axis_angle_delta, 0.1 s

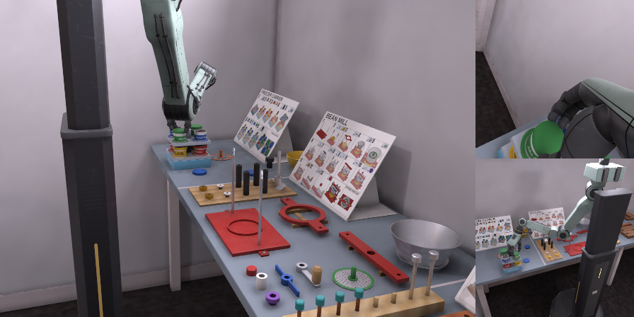R 243 554 171, 0 0 -100, -54 84 0, 52, tips 20 20 148, 31 91 150, 8 91 150, -13 50 71. Base. Camera -120 -1259 600, 31 91 -29, 95 -32 2

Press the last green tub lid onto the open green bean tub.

position: -0.1 -0.1 -0.4; gripper: 3.7; thumb: 0.1 0.6 -0.1; index: -0.1 -0.4 -0.1; middle: 0.0 -0.2 -0.1; ring: 0.0 0.0 0.0
